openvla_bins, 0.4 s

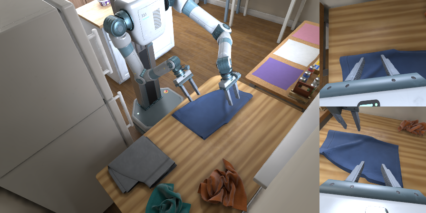R 227 -65 1337, 55 81 20, -72 58 -38, 65. L 464 -40 1279, 40 78 48, -72 59 -37, 63. Base. Camera 1882, -12 -63 -76

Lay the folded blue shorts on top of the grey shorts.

150 124 144 132 124 129 137 114 158 119 149 112 138 139 128 128 128
